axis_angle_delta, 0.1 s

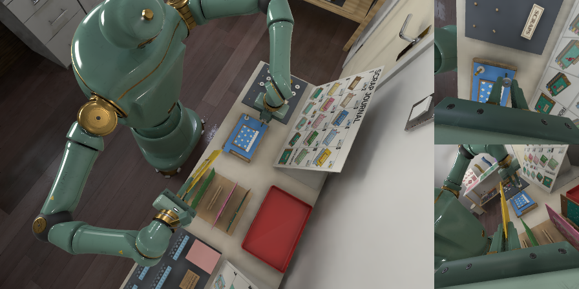R 455 -259 210, -3 91 -42, 93 -13 -35, 7. L 551 106 93, 0 0 -100, 100 -1 0, 19. Base. Camera 577 -313 920, -16 27 -95, 87 50 0

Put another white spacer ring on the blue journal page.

right position: 0.0 0.0 0.0; rotation: 0.53 -0.81 0.26 0.1; gripper: 0.0
left position: 0.1 -0.5 -0.8; gripper: 1.2
base: 0.0 0.0 0.0
